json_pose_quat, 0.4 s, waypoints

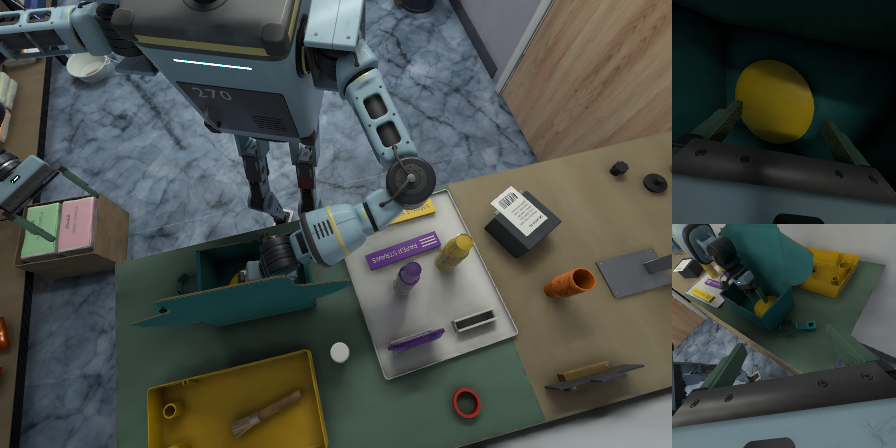R 453 -252 284, 32 75 -58, 92 -40 0, 110. L 486 126 46, 13 -34 -93, -32 87 -37, 110. Base. Camera 638 373 940, -36 -9 -93, -18 98 -3
{"right": {"position": [0.453, -0.252, 0.284], "rotation": [0.252, -0.744, -0.488, -0.381], "gripper": 0.110}, "left": {"position": [0.486, 0.126, 0.046], "rotation": [0.035, -0.172, 0.967, -0.184], "gripper": 0.110}, "base": [0.000, 0.000, 0.000]}

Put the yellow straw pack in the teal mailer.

{"left": {"position": [0.474, 0.134, 0.160], "rotation": [0.029, -0.184, 0.965, -0.185]}}
